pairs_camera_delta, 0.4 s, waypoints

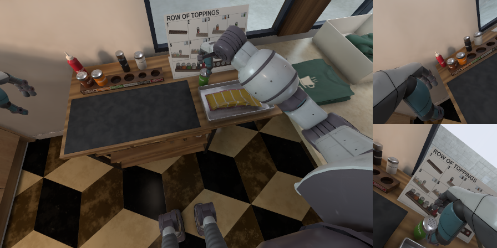R 95 -283 742, -1 37 93, -22 -91 36, 64, tips 21 16 153, 33 100 154, 9 100 154. L -604 -84 561, 0 44 90, 22 88 -42, 63, tips 21 -17 154, 34 -99 155, 9 -100 154. Base. Camera 1421, 0 -44 -90

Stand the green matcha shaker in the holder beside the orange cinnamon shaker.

R: position x=+0 y=+17 z=+35 rotation rx=+0.5 ry=+0.1 rz=-0.1 grip=-1 thumb thumb_x=+0 thumb_y=+0 thumb_z=+0 index index_x=+0 index_y=+0 index_z=+0 | L: position x=+0 y=+0 z=+0 grip=-1 thumb thumb_x=+0 thumb_y=+1 thumb_z=+0 index index_x=+0 index_y=+0 index_z=+0 middle middle_x=+0 middle_y=+0 middle_z=+0 | base forward=+0 left=+0 turn_left=+0.0
